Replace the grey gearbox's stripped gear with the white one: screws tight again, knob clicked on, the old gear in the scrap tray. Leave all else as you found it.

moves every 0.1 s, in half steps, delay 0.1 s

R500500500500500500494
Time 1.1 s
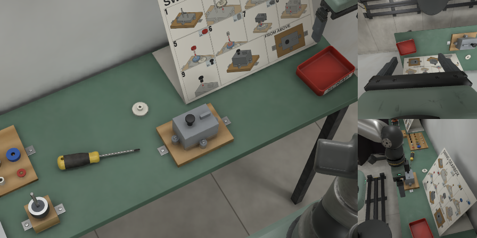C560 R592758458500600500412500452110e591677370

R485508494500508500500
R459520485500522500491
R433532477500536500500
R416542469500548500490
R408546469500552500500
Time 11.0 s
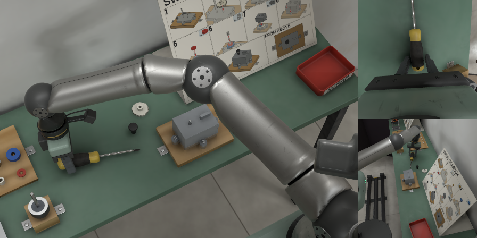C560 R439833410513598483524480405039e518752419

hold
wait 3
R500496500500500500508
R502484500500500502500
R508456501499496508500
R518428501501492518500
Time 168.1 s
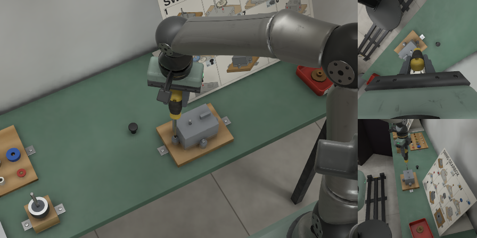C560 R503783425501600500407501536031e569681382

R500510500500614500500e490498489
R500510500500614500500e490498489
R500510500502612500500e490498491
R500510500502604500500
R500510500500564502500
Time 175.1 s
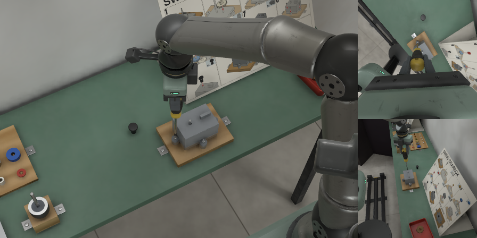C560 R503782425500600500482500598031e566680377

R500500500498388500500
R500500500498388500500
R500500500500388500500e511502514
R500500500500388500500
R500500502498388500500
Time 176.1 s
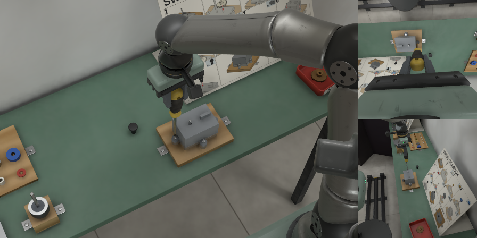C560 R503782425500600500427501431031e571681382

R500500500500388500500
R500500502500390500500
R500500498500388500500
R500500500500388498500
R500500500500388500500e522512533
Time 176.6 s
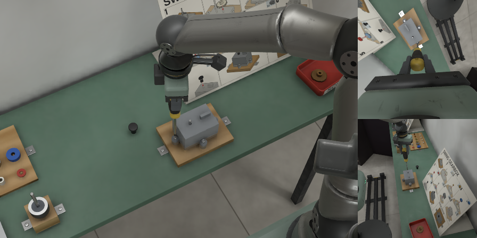C560 R503782425500600501525500403031e575683388

R500502500500388500500
R502500500500388500500
R498502500500396500500
R500512500500436500500
R500520500498486500500
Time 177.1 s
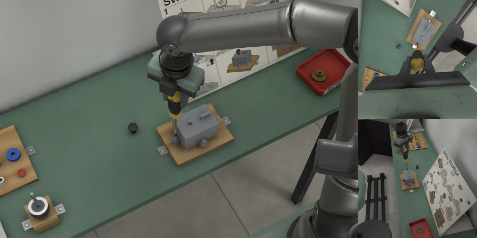C560 R503783425500600501592500461031e581687397

R500514498500544500500
R500508500500590500500
R500508500500612500500
R500508500500616500500e477490473
R500508500500614500500
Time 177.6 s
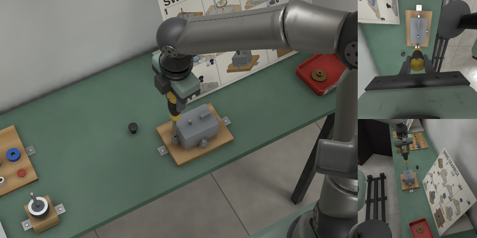C560 R503784425500600501540501408031e576684391

R500508500500616500500
R500508500500616500500
R500508500500614500500
R500508500500616500500
R500508500500616500500
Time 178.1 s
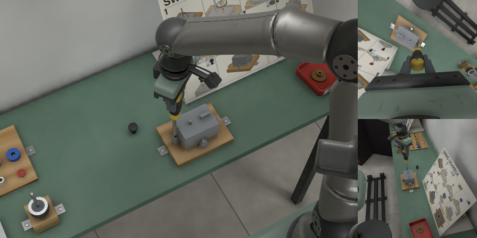C560 R503784425501600500438501421031e570682384

R500508500500616500500
R500508500500614500500
R500508500500614500500e493498493
R502508500500616502500e495500495
R502508500500616502500
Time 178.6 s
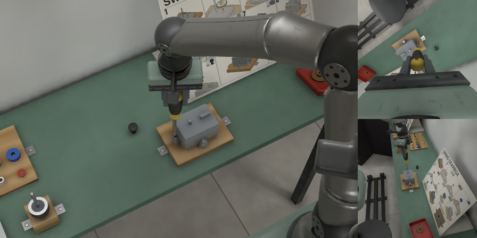C560 R503784425501600500401501517031e568681381

R500508500500616500500
R498508500500614500500
R500508500500616500500
R500508500502616500500
R500508500502616500500
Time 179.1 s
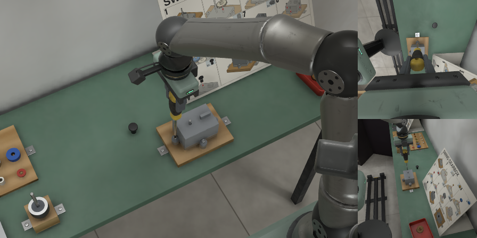C560 R503784425501600499468501595031e565681378

R500508500500614500500
R500508500500608502500
R500508500502568500500
R500508500500524500500
hold
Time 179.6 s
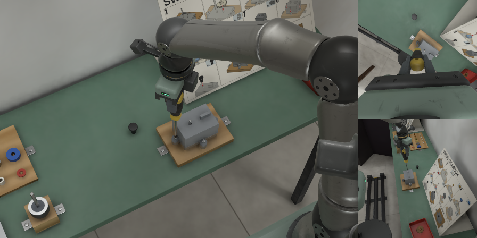C560 R503784425500600500539500592031e564680376

hold
R500496500
R500488500500494500500
R500486500500454500500
R500492500500412500500
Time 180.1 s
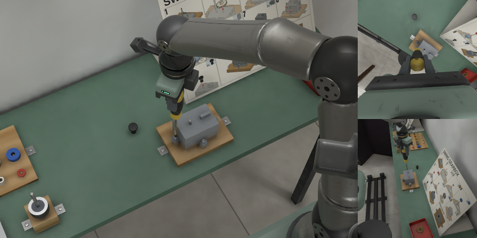C560 R503782425500600499524501597031e565680375

R500498500500392500500
R500498500500388500500e510500512
R500500500500388500500
R500500502498388500500
R500500498498388500500
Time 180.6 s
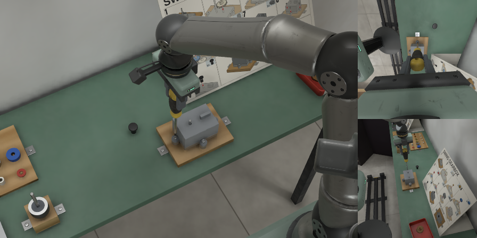C560 R503782425501600500428501569031e567680378

R500500500500388500500
R500500500500388500500
R500500500500388500500
R500500500500388500500
R500500500500388500500e513504516
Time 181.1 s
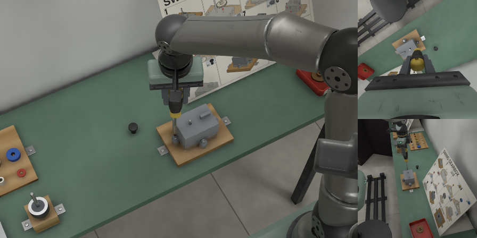C560 R503782425501600500405501470031e568680380

R500500500500388500500
R500500502500390500500
R500500500500388500500
R500500500500388498500
R500500500500388500500
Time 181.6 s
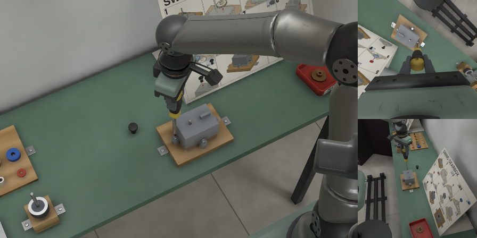C560 R503782425501600501480501402031e572681384

R500500500500388500500e518506523
R500500500500388500500
R500500500500388500500
R500500500500388500500
R500502500500396500500
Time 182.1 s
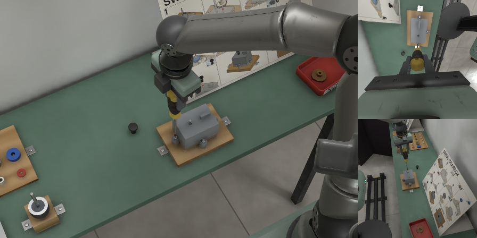C560 R503782425500600501577501436031e577683390

R500512500500436500500
R500520500500486500500
R500514498500544500500
R500508500500590500500
R500508500500610500500e480494479
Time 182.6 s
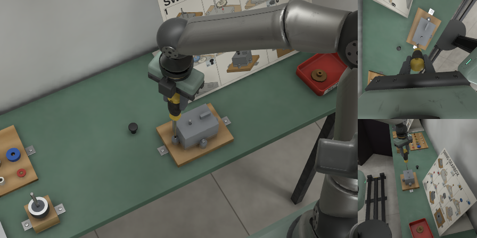C560 R503784425500600501573501432031e576684391

R500508500500614500500
R500508500500616500500
R500508498500616500500
R500508500500616502500
R500508500500616502500
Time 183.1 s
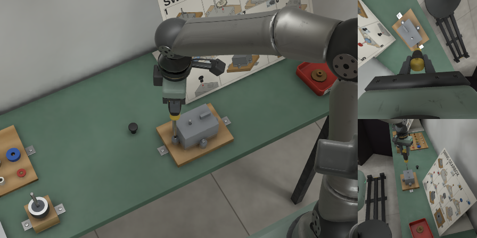C560 R503784425501600501474501403031e571682384

R500508500500614500500
R500508500500616500500
R500508500500616502500
R500508500500616502500
R500508500500616500500
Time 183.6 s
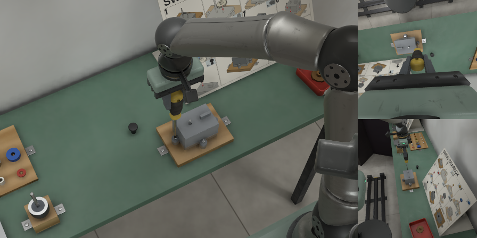C560 R503784425501600500403501477031e567681380

R500508500500616500500e493500497
R500508500500616502500
R500508500502614502500
R498508500502616500500
R500508502500616500500
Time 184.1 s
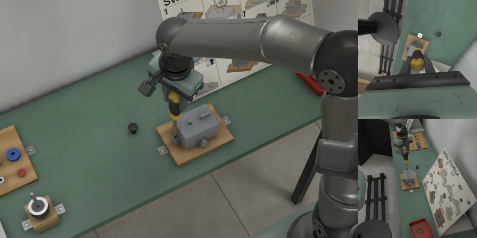C560 R503784425501600499434501575031e565681378

R500508502500616500500
R500508500502616500500
R500508500502616500500
R500508500502608500500
R500508502500568500500
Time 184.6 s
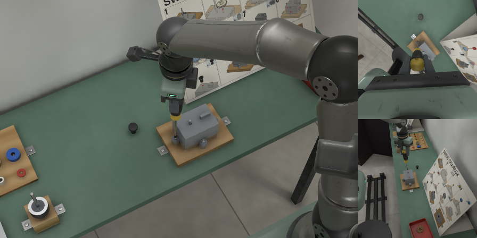C560 R503784425500600499533501594031e563680375

R500508502500524500500
hold
hold
R500496500
R500486500500494500500
R500486500500454502500
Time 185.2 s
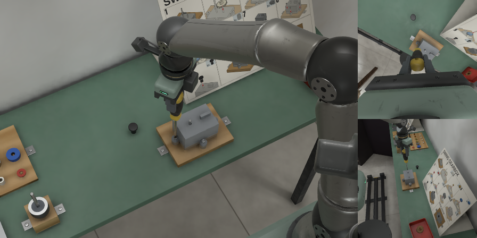C560 R503783425500600499541501591031e564680375

R500492500500410502500
R502498500500392500500
R500498500500388500500e508502513
R500500500500388500500
R502500500500390500500
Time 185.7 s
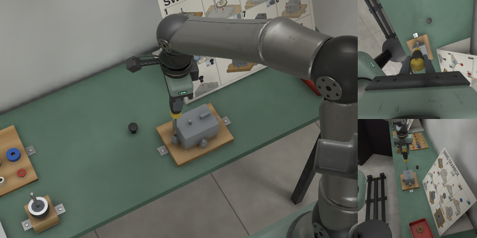C560 R503782425500600499456501590031e566680376

R500500498500388500500
R500500500500388500500
R500500502500388500500
R500500500500388498500
R500502500500388498500e509502517
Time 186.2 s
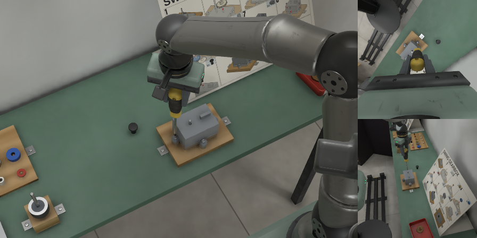C560 R503782425501600500400501505031e567680378

R500502500500388500500
R500500500498388500500
R500498500500388500500
R500500502500388500500
R500500500500388500500
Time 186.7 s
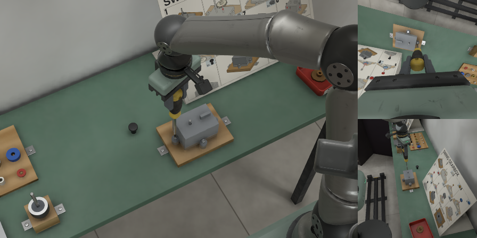C560 R503782425501600501448501415031e570681382

R498500500500388500500
R500500500500388500500e517506517
R502500500500388500500
R500500500500388500500
R500500500500388500500
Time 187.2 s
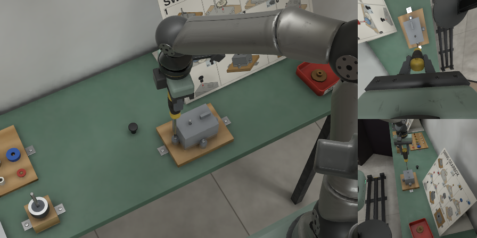C560 R503782425500600501550501413031e574682386

R500502500500396500500
R500510500500436500500
R500518500500486500500
R500514500500544500500
R500508500500590500500
